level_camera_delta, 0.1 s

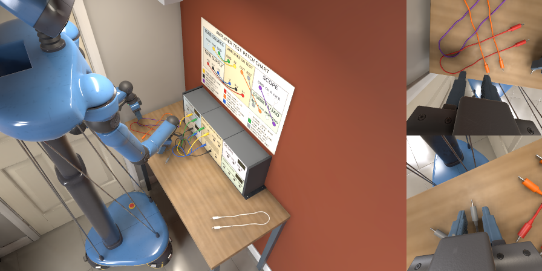R -258 1289 1046, -40 91 -13, -32 0 95, 30. L -391 1167 1213, 12 99 7, 51 0 -86, 30. Base. Camera 1318, 0 74 67, 100 0 0

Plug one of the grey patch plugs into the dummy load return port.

R500510500500501500500 L500500500 B500500500
